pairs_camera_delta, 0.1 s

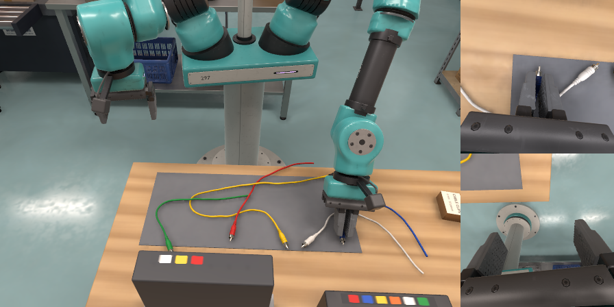R -219 -89 710, 0 70 72, -99 9 -8, 94. L 237 155 688, -7 98 20, -99 -9 9, 9. Camera 1425, 0 -70 -72

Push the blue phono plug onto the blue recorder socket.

L: position x=+0 y=-8 z=-9 grip=-9
